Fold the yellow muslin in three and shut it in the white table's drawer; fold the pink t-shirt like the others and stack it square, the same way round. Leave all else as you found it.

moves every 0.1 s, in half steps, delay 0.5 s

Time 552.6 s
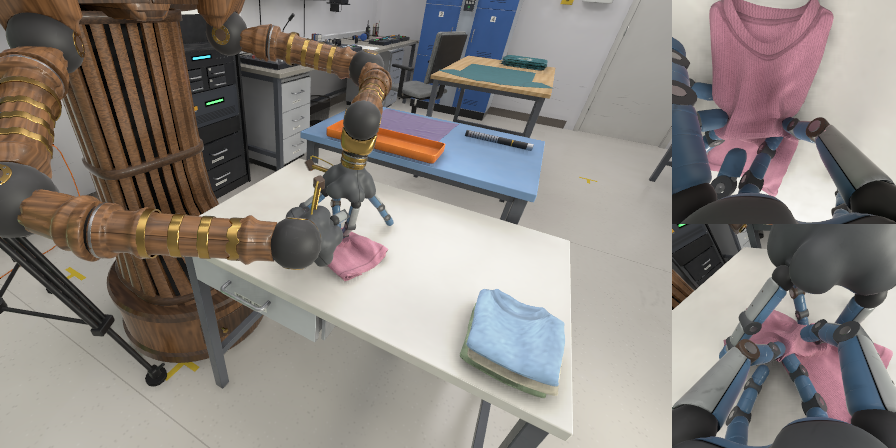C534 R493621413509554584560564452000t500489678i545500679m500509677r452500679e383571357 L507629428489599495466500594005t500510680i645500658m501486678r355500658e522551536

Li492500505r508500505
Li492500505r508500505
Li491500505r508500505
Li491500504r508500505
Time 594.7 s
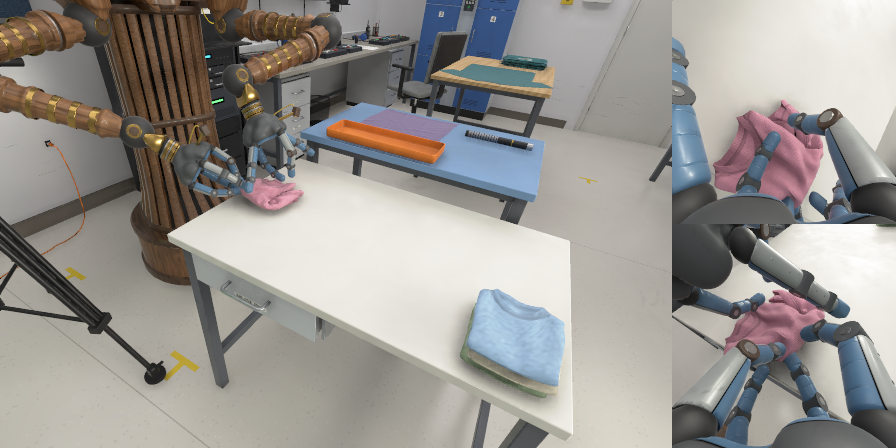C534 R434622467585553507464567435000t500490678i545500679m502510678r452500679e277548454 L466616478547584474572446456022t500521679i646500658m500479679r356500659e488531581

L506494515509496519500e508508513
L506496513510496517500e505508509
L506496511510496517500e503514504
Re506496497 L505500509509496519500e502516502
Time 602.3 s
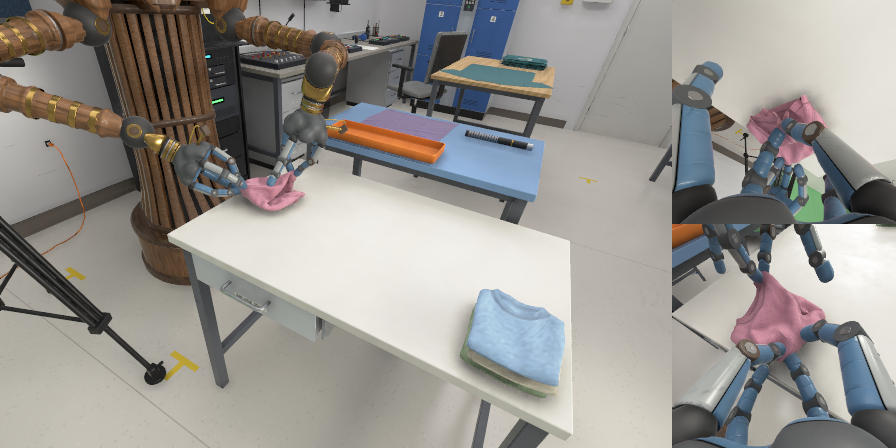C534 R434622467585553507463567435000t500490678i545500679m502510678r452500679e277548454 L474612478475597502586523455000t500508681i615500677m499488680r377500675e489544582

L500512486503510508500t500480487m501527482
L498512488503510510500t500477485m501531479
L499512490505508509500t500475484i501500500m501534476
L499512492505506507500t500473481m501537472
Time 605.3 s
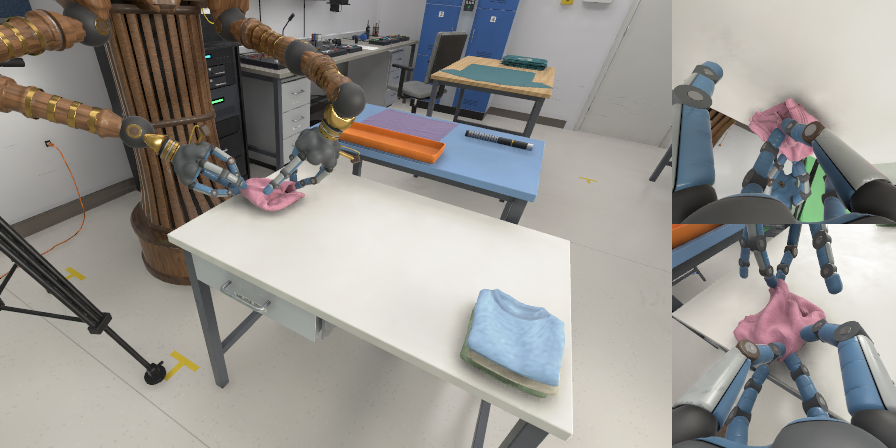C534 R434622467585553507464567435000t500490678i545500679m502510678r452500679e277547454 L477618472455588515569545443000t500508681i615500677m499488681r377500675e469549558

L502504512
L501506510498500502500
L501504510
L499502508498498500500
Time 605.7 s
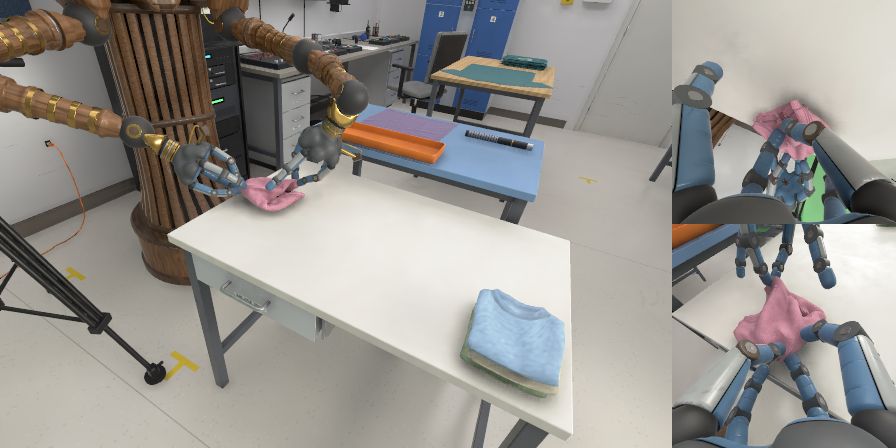C534 R434622467585553507464567435000t500490678i545500679m502510678r452500679e277547454 L477617474453587513568545442000t500508680i615500677m499488681r377500675e475549564

hold
hold
hold
hold
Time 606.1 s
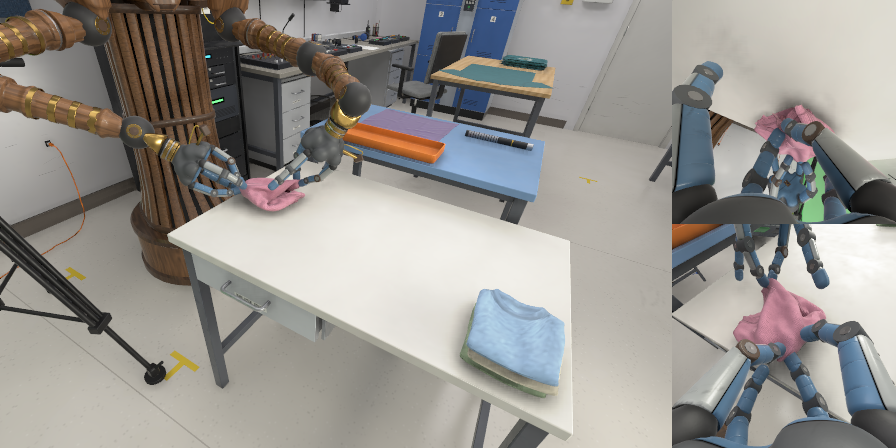C534 R434622467585553507464567435000t500490678i545500679m502510678r452500679e277547454 L478619477452587511568545442000t500508681i615500677m499488681r377500675e478551568

hold
hold
L498498500
hold
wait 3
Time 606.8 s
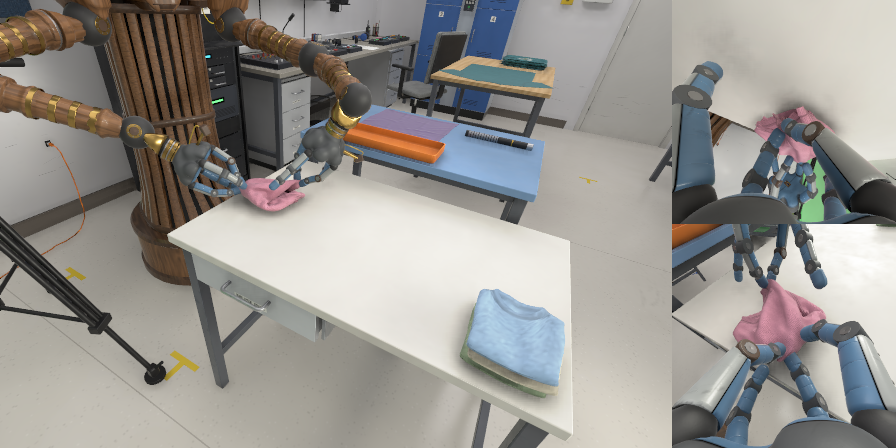C534 R434622467585553507464567435000t500490678i545500679m502510678r452500679e277547454 L479619477452587510568545442000t500508681i615500677m499488681r377500675e480552570

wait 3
Li501500500
Lt500491493i509500496m501515490
Lt500503497i520500489m501502496r488500492
Lt500512498i522500486m501492498r482500487
Lt500512499i522500485m502490499r483500487
Lt500510501i513500490m501490501
Lt500503501i507500494m500496501r493500495
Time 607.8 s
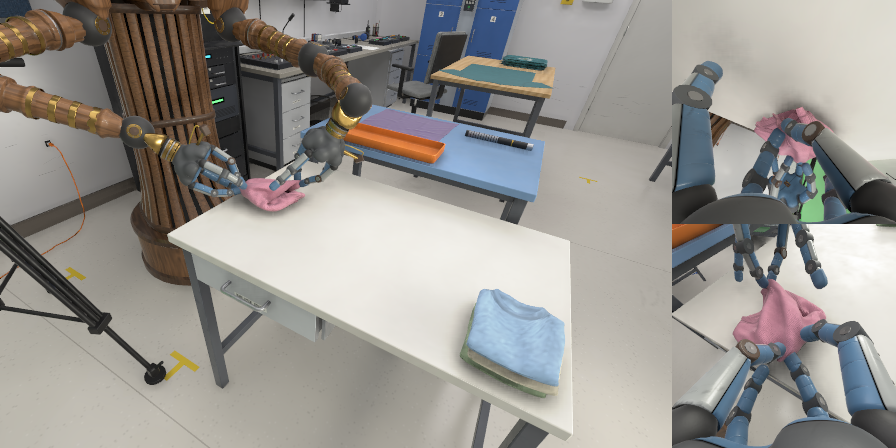C534 R434622467585553507464567435000t500490678i545500679m502510678r452500679e277547454 L479619477452587510568545442000t500508681i616500677m499488681r377500675e479552569

hold
Lr495500496
Lr494500494
hold
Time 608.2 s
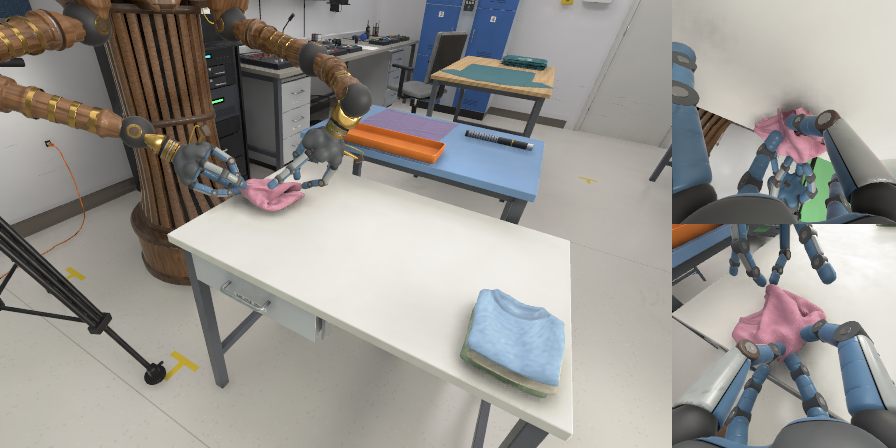C534 R434622467585553507464567435000t500490678i545500679m502510678r452500679e277547454 L479619477451587510568545442019t500519678i642500661m500481678r364500666e479552569

Lr497500497
L498496500r497500497
L500492500r497500497
L504484499
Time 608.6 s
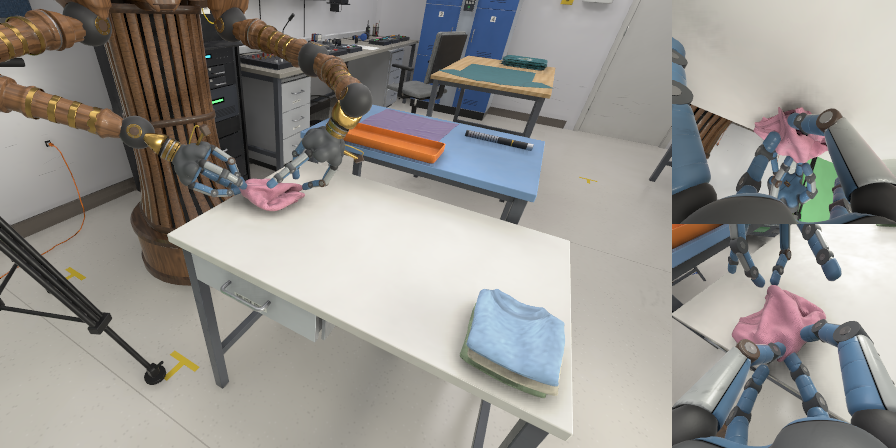C534 R434622467585553507464567435000t500490678i545500679m502510678r452500679e277547454 L479619477451587510568545442022t500521679i646500657m500479679r358500661e479552569

L510474499r497500497
L516466498r497500497
L514464498500502498500r494500494
L508464499499502496500
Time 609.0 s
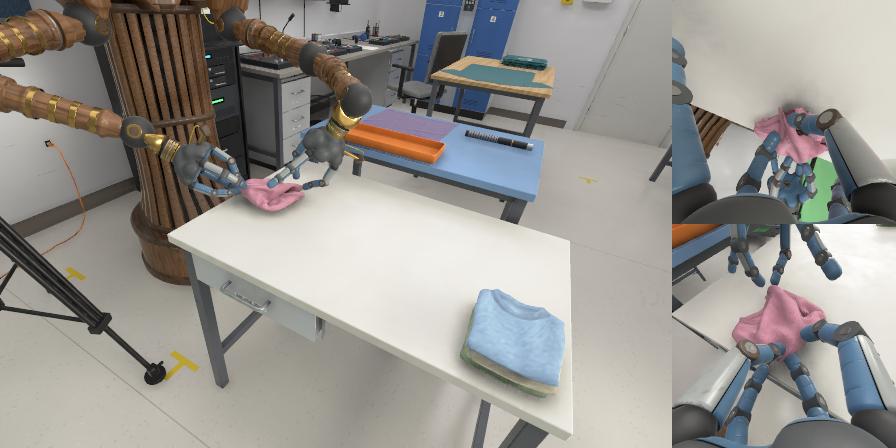C534 R434622467585553507463567435000t500490678i545500679m502510678r452500679e277547454 L479619477451587510568545442022t500521679i646500657m500479679r359500662e479551569

L502464500497504492500
L496468501494508489500
L492470501494510485500
L492470501494510485500e509474507
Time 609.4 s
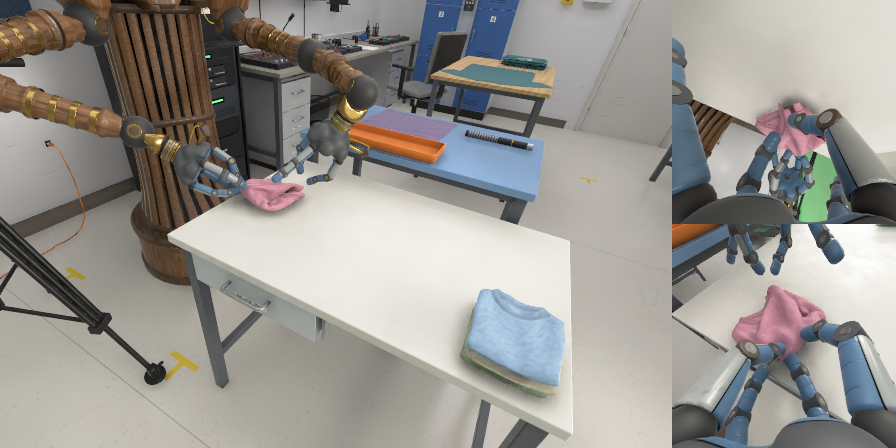C534 R434622467585553507463567435000t500490678i545500679m502510678r452500679e277547454 L483614476451587510568545442022t500521679i646500657m500479679r361500664e478549567

L490472499494510487500
L490474499494510487500
L486478498494510487500
L484480498494510487500
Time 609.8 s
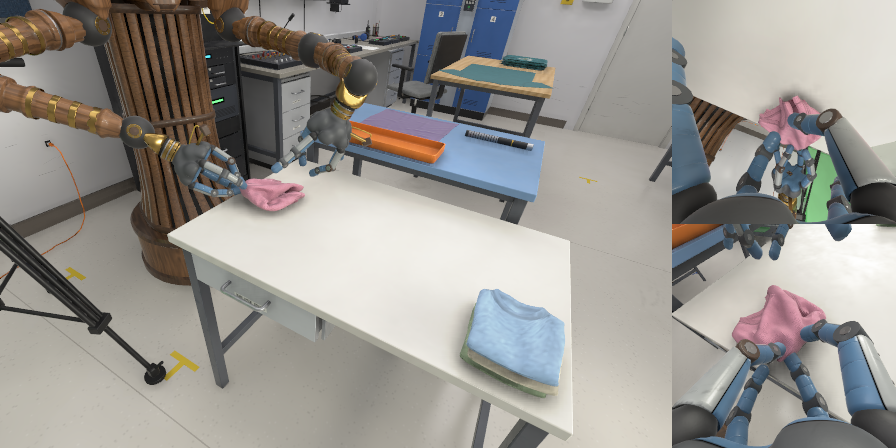C534 R434622467585553507464567435000t500490678i545500679m502510678r452500679e277547454 L484607476458590509568538437022t500521679i646500657m500479679r360500663e479544568

L484484498494510489500
L484488498495508491500
L486492498497504492500
L490494499497502494500
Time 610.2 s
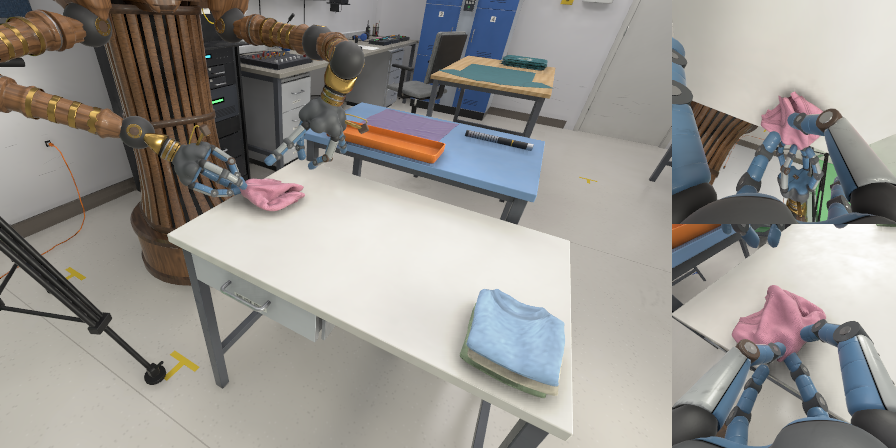C534 R434622467585553507464567435000t500490678i545500679m502510678r452500679e277548454 L483602475469595508566528431022t500521679i646500657m500479679r360500663e482539572

L494496501500502498500
hold
L496498501
hold
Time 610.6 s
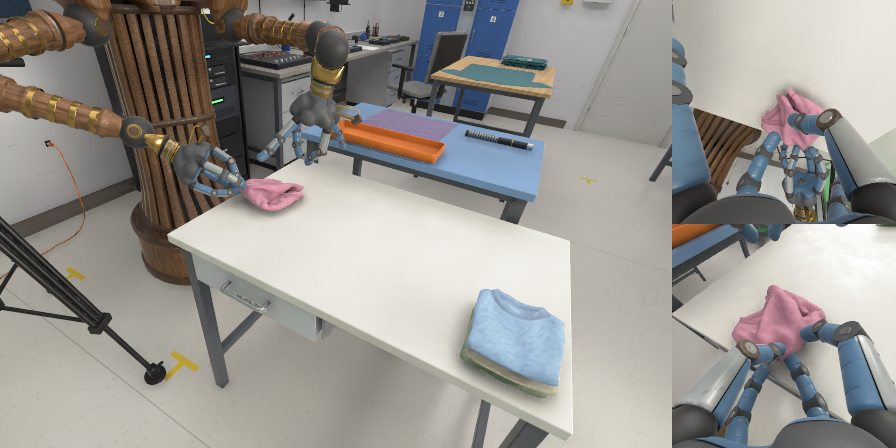C534 R434622467585553507464567435000t500490678i545500679m502510678r452500679e277547454 L480599474478597506564519425022t500521679i646500657m500479679r360500663e484536574

hold
hold
Rt500492500m498506501
hold
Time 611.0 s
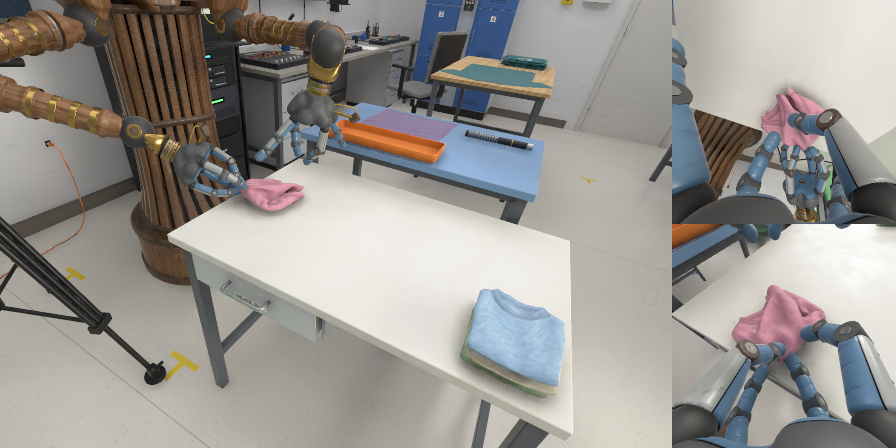C534 R434623467585553507463567435000t500490678i545500679m502510678r452500679e277547454 L479599474479598506563518425022t500521679i646500657m500479679r360500663e484535574

Rt500491500m498506501
Rt500489501m499507501
Rt500488501m500507500
Rt500491501m500507500
Rm500507500
Rm500507500
Rm500507500
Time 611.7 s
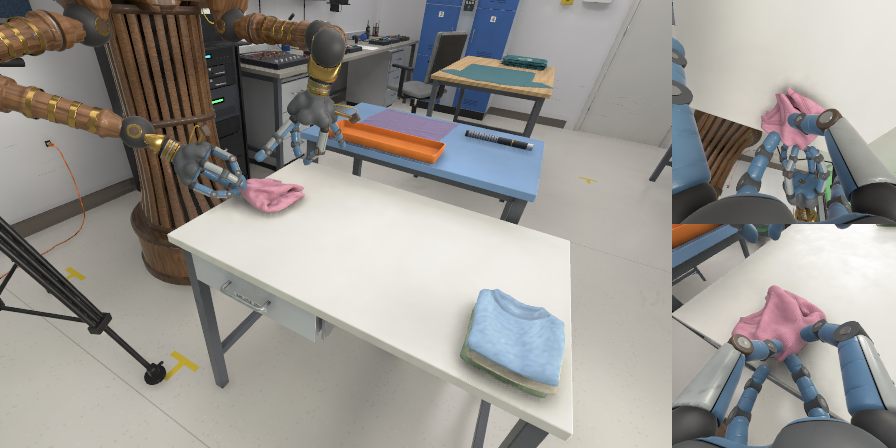C534 R434622467585553507463567435013t500483677i545500679m500515679r452500679e277547454 L479599474479598506563518425022t500521679i646500657m500479679r360500663e484535574

hold
hold
hold
R492496497
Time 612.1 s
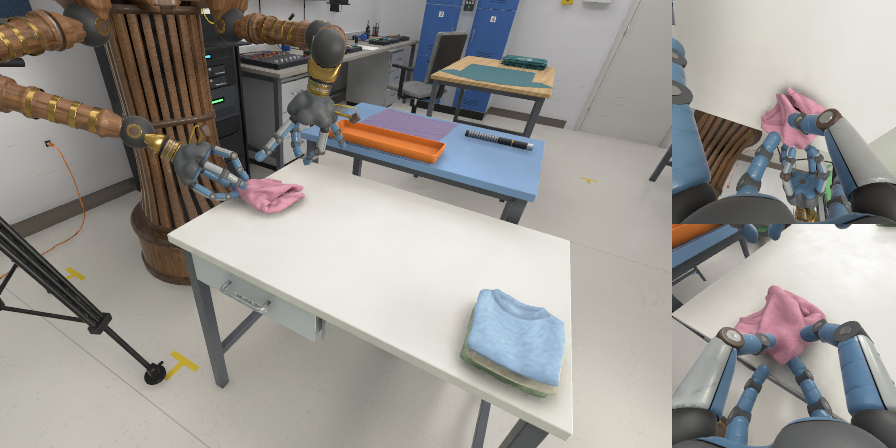C534 R434622467585553507463567435032t500471678i545500679m500523678r452500679e277547454 L479599474479598506563518425022t500521679i646500657m500479679r360500663e484535574

R487492496
R481488493
R477484493
R475484495
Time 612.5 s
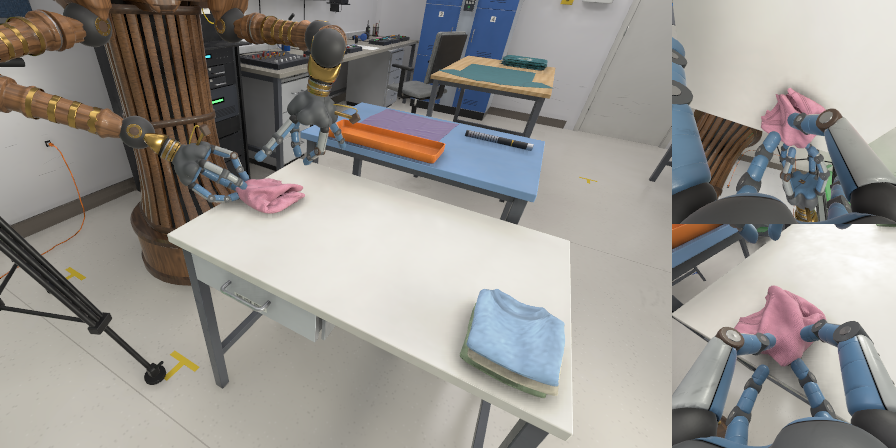C534 R434622467585553507463567435039t500470678i545500679m500529678r452500679e277547454 L479599474479598506563518425022t500521679i646500657m500479679r360500663e484535574

R475484495
R474484500
R474484504
R477486507
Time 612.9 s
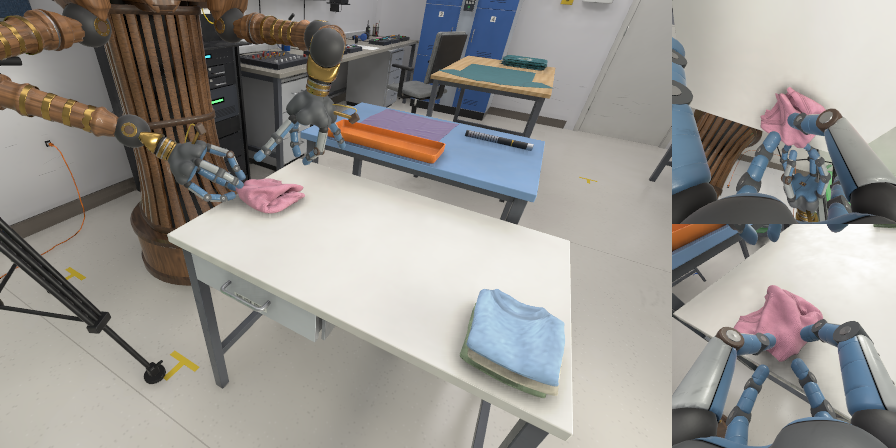C534 R431621466585553507463567435039t500470678i545500679m500529678r452500679e275546454 L479599474479598506563518425022t500521679i646500657m500479679r360500663e484536574

R477486511
R476488513
R476490513
R478490515
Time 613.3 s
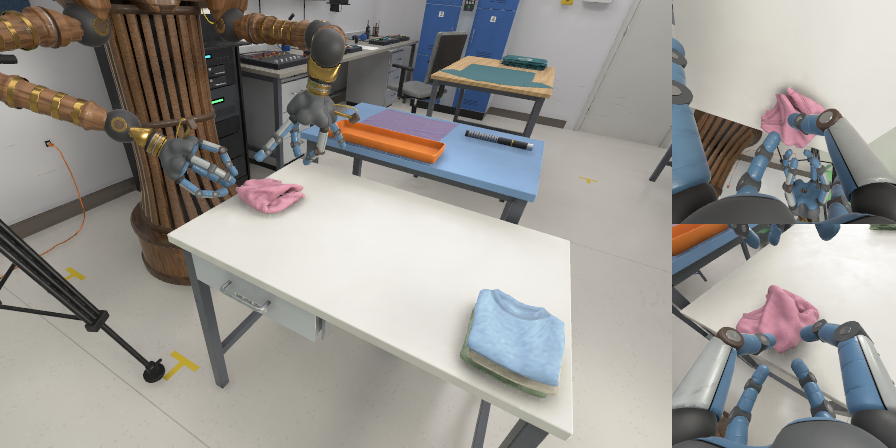C534 R426618466585553507463567435039t500470678i545500679m500529678r452500679e270541455 L479599474479598506563518425022t500521679i646500657m500479679r360500663e484535574

R480492515
R485494512
R489496508
R492498503
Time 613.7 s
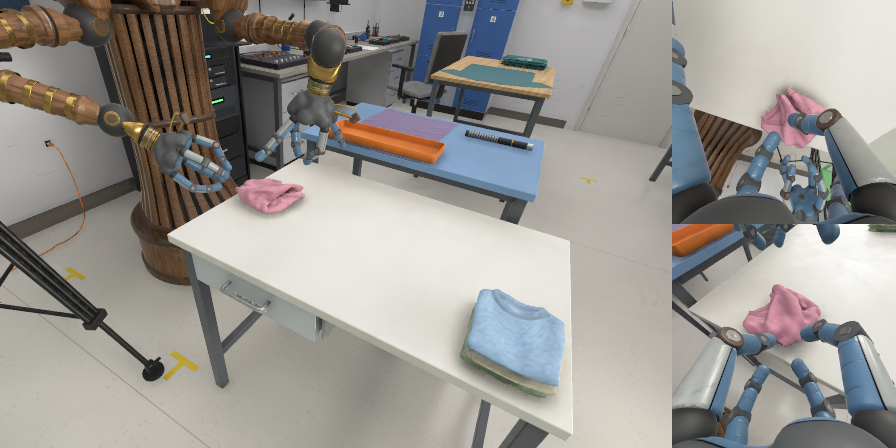C534 R422615468585553507463567435039t500470678i545500679m500529678r452500679e265539456 L479599474479598506563518425022t500521679i646500657m500479679r360500663e484535574

hold
hold
Lt500509499i498500501m500493500r495500495
Li487500510r501500501
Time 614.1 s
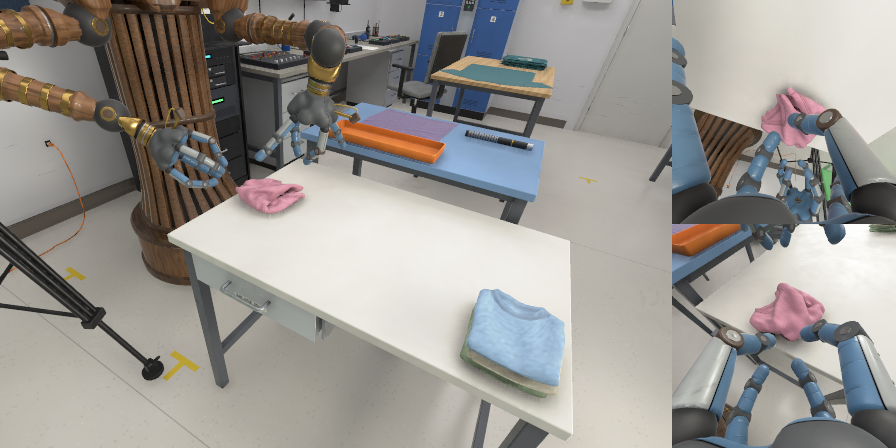C534 R419614471585553506463567435039t500470678i545500679m500529678r452500679e261540458 L479599474479598506563518425022t500521679i646500657m500479679r360500663e484536574

Lt500509499i487500510m500493500r505500504
Lt500511499i486500510m500493500r514500510
Lt500512500i486500509m500493500r514500510
Lt500514500i485500508m500494499r514500509
Lt500514501i485500508m500494499r515500508
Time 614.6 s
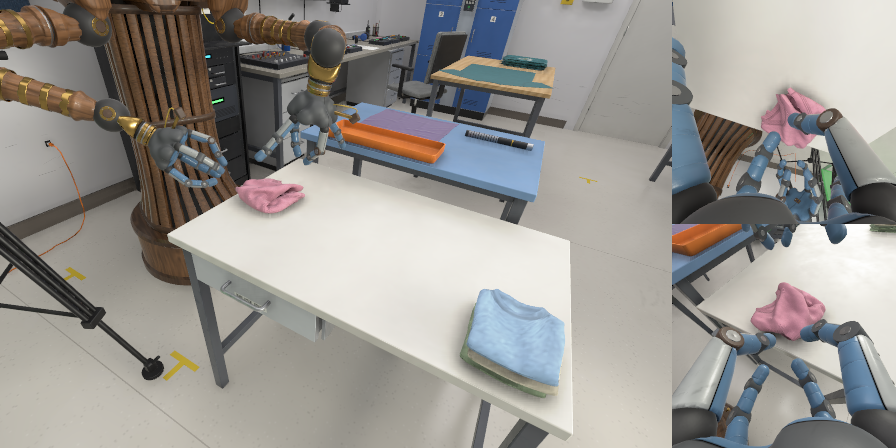C534 R418614472585553507463567435039t500470678i545500679m500529678r452500679e261540458 L479599474479598506563518425026t500523679i645500658m500478679r360500663e484536574

Lt500510501i485500507m500493500r515500508
Li485500506m500491501r513500506
Li484500506m500491501
Li484500505m500491500r506500502
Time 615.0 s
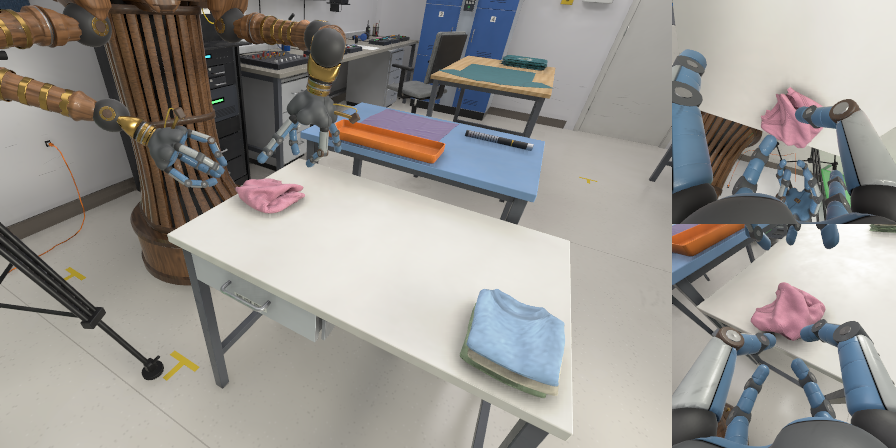C534 R418614472585553507463567435039t500470678i545500679m500529678r452500679e261540458 L479599474479598506563518425049t500538678i628500670m500469679r371500671e484536574

Li484500504m500491500r507500502
Li484500503m500493500r507500502
Li484500503r508500502
Li484500502r508500502
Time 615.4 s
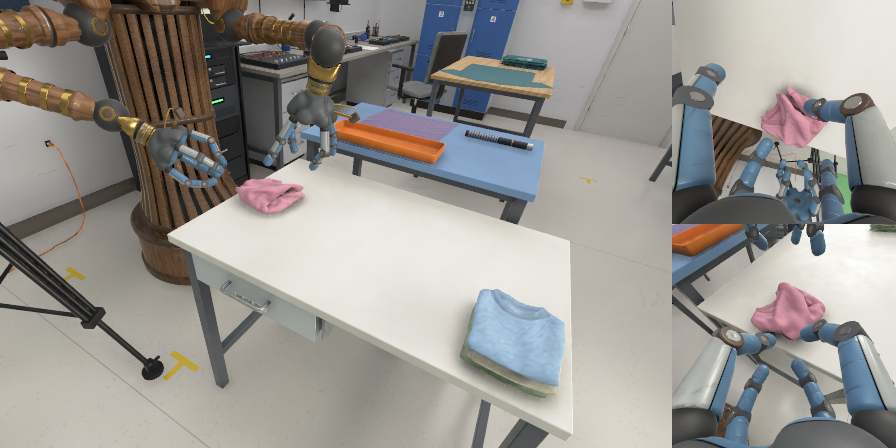C534 R418614472585553507463567435039t500470678i545500679m500529678r452500679e261540458 L479599474479598506563518425071t500551679i610500679m500461678r391500682e484536574

L498500498i488500501r507500501
Li492500500r506500501
Li494500499r506500501
Li495500499r506500501
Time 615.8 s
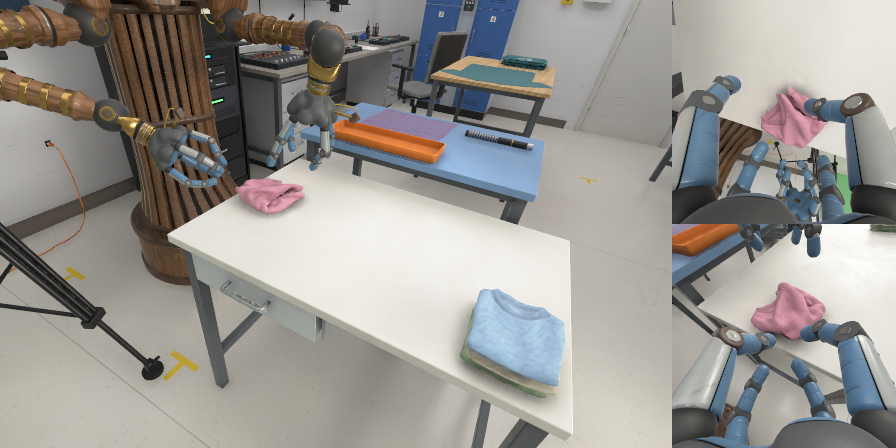C534 R418614472585553507463567435039t500470678i545500679m500529678r452500679e261540458 L479599474479598506563518425082t500552679i590500685m500450679r400500685e484536574

Li495500499r505500500
R496498501 Li495500499r504500500
R496498501502500498500 L494498501500496498500i495500499r504500500
R494500503504500497500 L490498499499490496500i496500498r505500500
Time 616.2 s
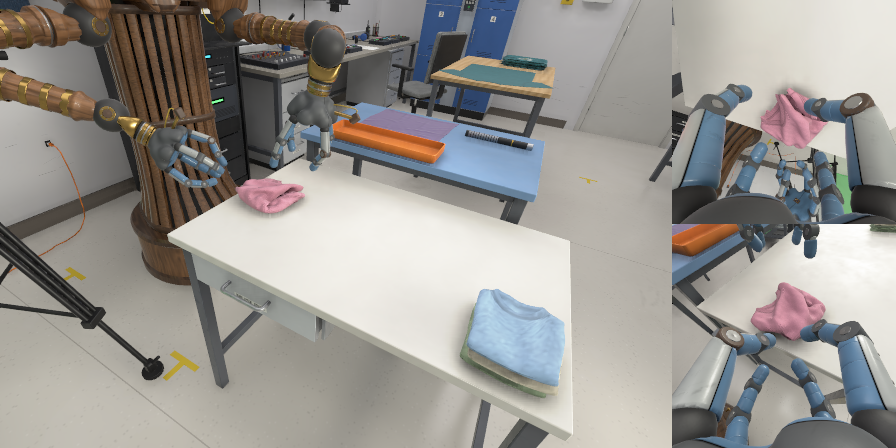C534 R418614472585553507463567435039t500470678i545500679m500529678r452500679e261540458 L479599474479598506563518425084t500552679i574500687m500448679r409500687e484536574

R493500507506498499500 L483498496501486496500i496500498r505500500
R491500509508496499500 L479500495501482494500i496500498r504500500
R489500512510496497500 L475502495501478492500i495500498r504500499
R492498513512498496500 L475504497501476492500i495500498r504500499e497496494
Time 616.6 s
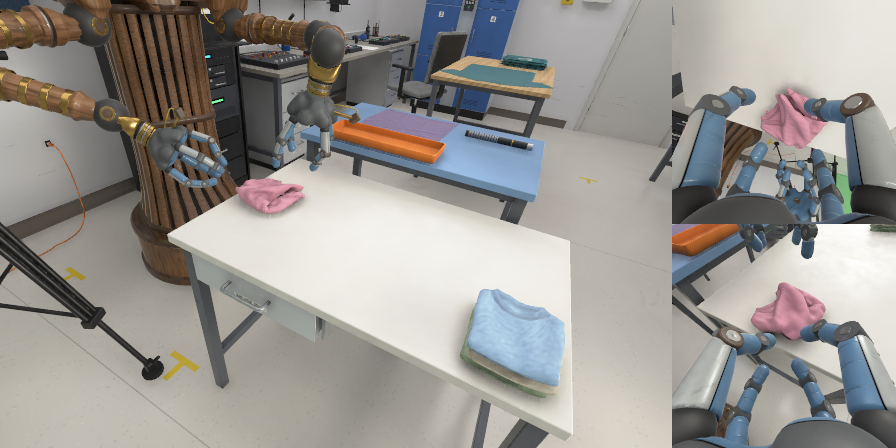C534 R418614472585553507464567435039t500470678i545500679m500529678r452500679e261540458 L479599474479598506563518425084t500552679i567500685m500448679r416500687e484536574

R492498515512498498500e514480496 L475506495501474492500i495500498r504500499e493494491
R492500515510496499500 L471508494501474492500i495500498r505500499
R490504514512496498500e539438491 L469512494501474492500i496500498r506500499
R492498515512496496500e543440492 L471508492501474492500r506500499
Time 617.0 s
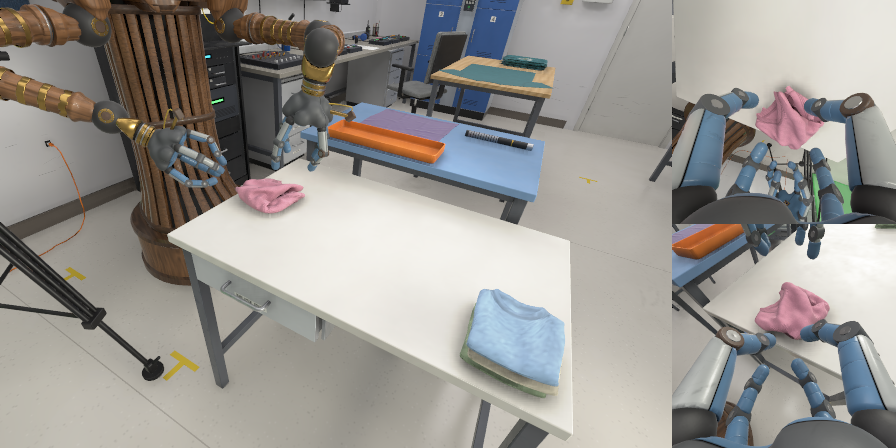C534 R417614473585552510465570438039t500470678i545500679m500529678r452500679e261537458 L477599473482598505571516432084t500552679i561500683m500448679r421500687e484536574

R490500517512494498500e535446493 L471512492503474492500r506500499
R492498513512496498500e535452493 L471512492501474492500r505500499
R492498515512496498500e540464495 L469512494499472494500r505500498
R492500515510496497500e534470495 L469516494499472494500r504500498
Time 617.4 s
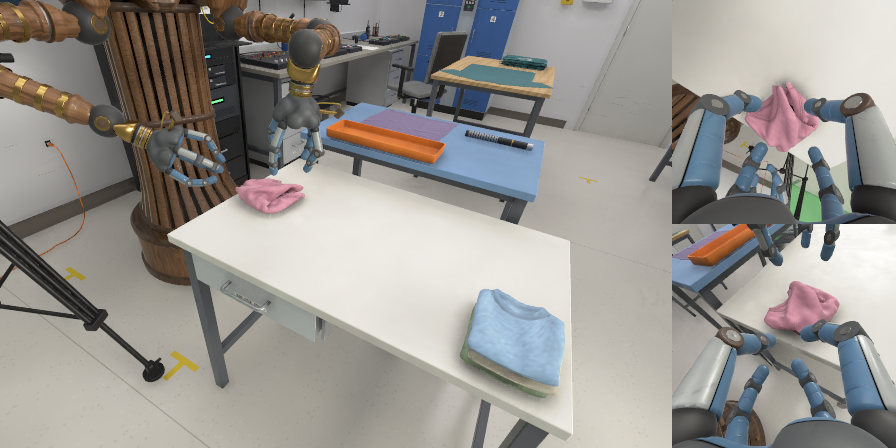C534 R416615476586549517468576443039t500470678i545500679m500529678r452500679e263532457 L471602471488599503584512448084t500552679i555500680m500448679r427500686e484534574

R492500515510494497500e532472496 L469518492499474496500r505500498
R492500513512494498500e532476496 L468520490499474496500r505500498
R492502515512496498500e530484496 L469526492499474496500r505500498
R491502511510498499500e524490497 L468524490497476496500r505500498
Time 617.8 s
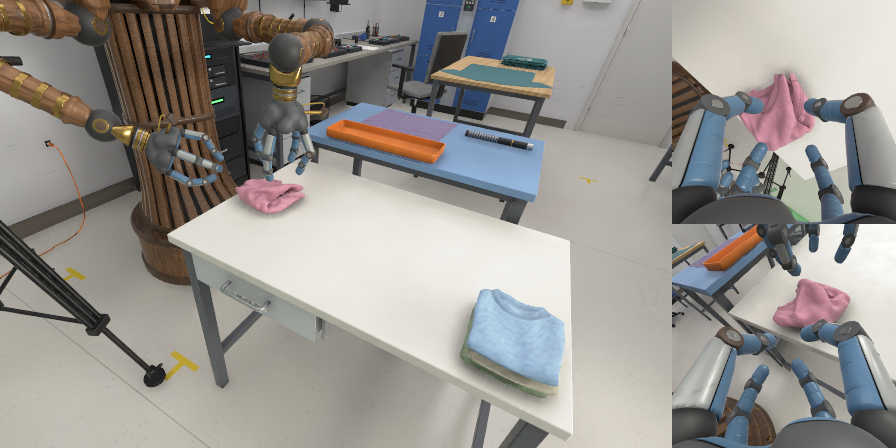C534 R414615480586545524471581450039t500470678i545500679m500529678r452500679e268522456 L465604469494600502594506466084t500552679i553500679m500448679r434500685e482534571

R491502509508498499500 L470520490497480496500r505500498
R491500507508498497500 L475514493500484498500r504500498
R495500507506498497500 L483510496500490498500
L492504497
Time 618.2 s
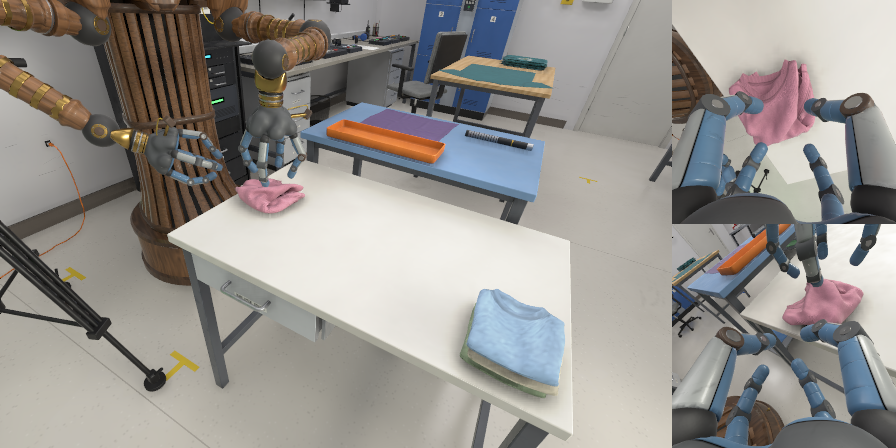C534 R413615483586541531474586456039t500470678i545500679m500529678r452500679e273517456 L458609467498600502599503488084t500552679i553500679m500448679r441500682e480535568

L496500499500498500500
hold
L498498500
hold
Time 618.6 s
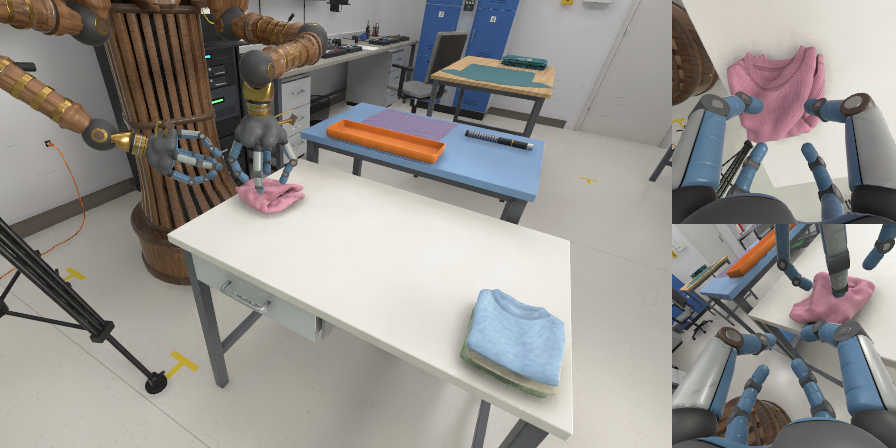C534 R412615486586538535476589461039t500470678i545500679m500529678r452500679e276516456 L453614465500600500600500504084t500552679i553500679m500448679r446500680e477538566

hold
hold
L502498502e497494496
hold
